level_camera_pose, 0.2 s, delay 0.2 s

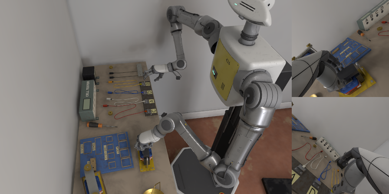R 32 976 1146, -52 84 14, -85 -50 -16, 71, tips 12 8 134, 25 94 135, 7 94 136, -11 44 72. L -3 1001 622, -1 100 -1, 99 2 14, 25, tips 15 -29 134, 26 -71 136, 7 -71 135, -11 -47 60. Base. Camera 1109, 0 71 70, 100 0 0
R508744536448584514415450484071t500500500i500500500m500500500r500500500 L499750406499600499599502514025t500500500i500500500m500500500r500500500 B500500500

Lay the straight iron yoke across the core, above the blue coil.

Rt500499500 L499751406498600499599502514011t502477492i498512496m499510496r500501500
